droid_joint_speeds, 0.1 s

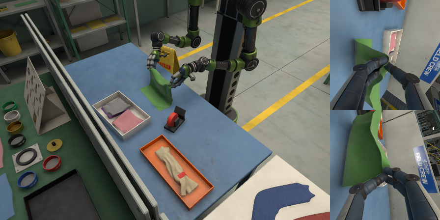R joints 3 -8 126 27 -91 -27, 542 -109 148, 79 57 -23, 28 0 96, 0, tips 0 -2 142, 12 5 145, -12 5 145. L joints -20 -20 125 -68 -17 -110, 542 114 149, 84 -11 -53, 53 4 85, 0, tips 0 5 146, 12 -3 147, -12 -4 147. Torso joints 578. Base. Camera 1140 888 944, -40 -57 -72, -80 60 -3

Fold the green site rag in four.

[0.02, -0.26, 0.08, 0.01, 0.08, -0.05, 1.00, 0.000, 0.000, 0.000, 0.000, 0.000, 0.000, 0.000, 0.000, 0.000, -0.13, -0.26, -0.01, -0.94, -0.06, 0.96, 1.00, 0.000, 0.000, 0.000, 0.000, 0.000, 0.000, 0.000, 0.000, 0.000, 0.000, 0.000, 0.000, 0.00]
